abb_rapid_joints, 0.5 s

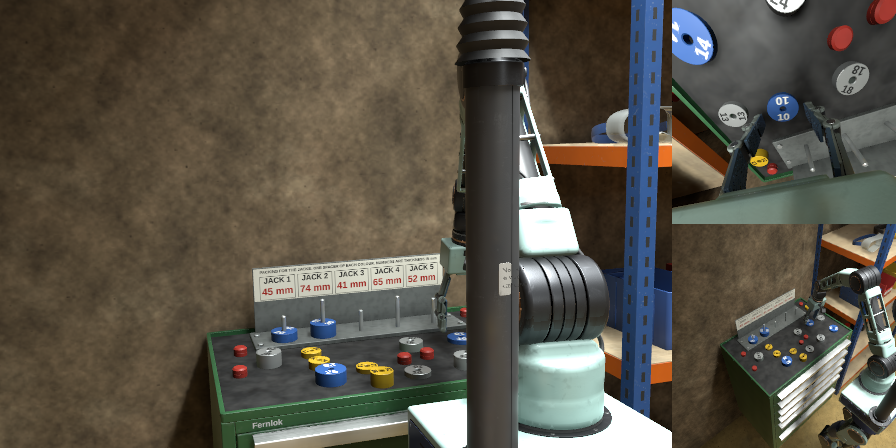R joints 6 31 -11 101 14 37 -20, 567 -130 47, 21 -1 -98, 8 100 1, 70. Torso joints 421. Base. Camera -647 432 440, 96 -23 -13, -24 -97 -3
MoveAbsJ [6.3,30.9,-11.1,101.3,13.5,37.2,-20.4], vmax, fine, tool0;
g_MoveTo 70.1;
Set_torso [421.2];
Set_base [0.0,0.0,0.0];

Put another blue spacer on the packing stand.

MoveAbsJ [5.5,32.4,-12.1,101.7,15.2,35.6,-21.4], vmax, fine, tool0;
Set_base [-0.2,0.0,0.0];
